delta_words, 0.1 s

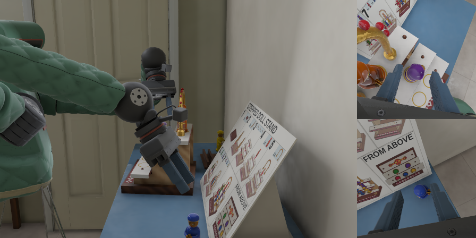R 13 302 708, 54 83 -13, -24 0 -97, 44. L -55 240 1090, 14 83 -53, -96 0 -27, 44. Camera 468, 0 22 98, 100 1 0

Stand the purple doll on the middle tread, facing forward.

R right 0 L left 3 up 30 away 7 tipnear 1 ccw 5 tipright 1 open 6
